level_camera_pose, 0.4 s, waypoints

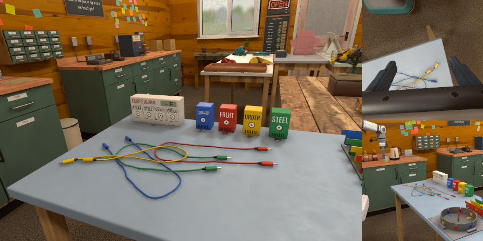R -369 16 330, 1 100 2, -82 0 58, 90. Camera 312, -2 37 93, 100 4 0
R408504332501600502418500558090

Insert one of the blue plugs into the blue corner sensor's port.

R418514347504599511407500537032
